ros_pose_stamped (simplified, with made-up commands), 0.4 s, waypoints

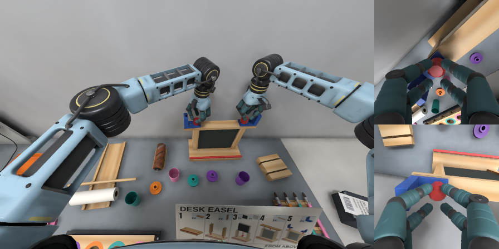R 552 -276 289, 0 -5 -100, -15 99 -5, 12, tips 19 -14 131, 19 14 131, -19 14 131, -19 -14 131. L 541 -48 287, 8 6 -100, -67 -74 -9, 12, tips 19 14 131, 19 -14 131, -19 -14 131, -19 14 131. Base. Head 0 48. Camera 134 -2 690, 67 0 -75, 0 -100 0
right_pose: {position: {x: 0.5515, y: -0.2765, z: 0.2890}, orientation: {x: 0.075, y: -0.997, z: 0.024, w: 0.002}}
right_gripper: {position: 0.0119}
right_thumb: {thumb_x: 0.0188, thumb_y: -0.0138, thumb_z: 0.1310}
right_index: {index_x: 0.0186, index_y: 0.0143, index_z: 0.1308}
right_middle: {middle_x: -0.0186, middle_y: 0.0140, middle_z: 0.1311}
right_ring: {ring_x: -0.0186, ring_y: -0.0143, ring_z: 0.1309}
left_pose: {position: {x: 0.5408, y: -0.0480, z: 0.2871}, orientation: {x: -0.931, y: 0.362, z: -0.025, w: 0.040}}
left_gripper: {position: 0.0118}
left_thumb: {thumb_x: 0.0187, thumb_y: 0.0140, thumb_z: 0.1315}
left_index: {index_x: 0.0186, index_y: -0.0139, index_z: 0.1312}
left_middle: {middle_x: -0.0186, middle_y: -0.0139, middle_z: 0.1311}
left_ring: {ring_x: -0.0186, ring_y: 0.0140, ring_z: 0.1311}
base: {forward: 0.0000, left: 0.0000, turn_left: 0.000}
head: {pan: 0.001, tilt: 0.837}

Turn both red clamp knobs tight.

right_pose: {position: {x: 0.5514, y: -0.2765, z: 0.2885}, orientation: {x: 0.382, y: -0.924, z: 0.024, w: 0.008}}
right_gripper: {position: 0.0120}
right_thumb: {thumb_x: 0.0188, thumb_y: -0.0137, thumb_z: 0.1311}
right_index: {index_x: 0.0186, index_y: 0.0142, index_z: 0.1308}
right_middle: {middle_x: -0.0186, middle_y: 0.0137, middle_z: 0.1314}
right_ring: {ring_x: -0.0186, ring_y: -0.0139, ring_z: 0.1310}
left_pose: {position: {x: 0.5407, y: -0.0479, z: 0.2869}, orientation: {x: -0.977, y: -0.207, z: -0.043, w: 0.019}}
left_thumb: {thumb_x: 0.0190, thumb_y: 0.0141, thumb_z: 0.1316}
left_index: {index_x: 0.0186, index_y: -0.0136, index_z: 0.1310}
left_middle: {middle_x: -0.0186, middle_y: -0.0147, middle_z: 0.1312}
left_ring: {ring_x: -0.0186, ring_y: 0.0137, ring_z: 0.1311}
head: {pan: 0.004, tilt: 0.837}
